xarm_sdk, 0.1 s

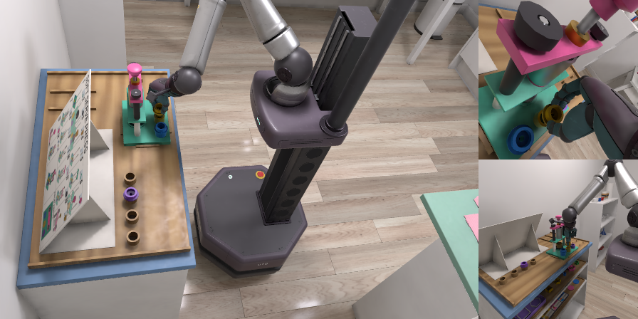R 447 -59 96, 0 -1 -100, 47 -88 1, 27, tips 15 25 124, 24 66 125, 6 67 125, -10 43 56, -22 42 51. Base. Camera 546 880 1116, -25 -55 -79, -97 19 17
arm.set_servo_cartesian([447.3, -59.4, 95.5, 179.6, 0.5, 28.0])
arm.set_gripper_position(237)
arm.move_thumb(15.2, 25.1, 124.3)
arm.move_index(24.0, 66.3, 125.1)
arm.move_middle(6.3, 67.4, 125.4)
arm.move_ring(-10.4, 43.3, 55.6)
arm.move_little(-21.9, 41.7, 50.7)
base.move(0.0, 0.0, 0.0)

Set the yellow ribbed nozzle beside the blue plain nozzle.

arm.set_servo_cartesian([447.3, -59.0, 90.8, 179.5, 0.6, 28.1])
arm.set_gripper_position(107)
arm.move_thumb(16.2, 42.6, 119.4)
arm.move_index(22.6, 58.4, 122.6)
arm.move_middle(6.1, 58.9, 122.4)
arm.move_ring(-10.6, 42.9, 55.7)
arm.move_little(-21.4, 41.6, 50.7)
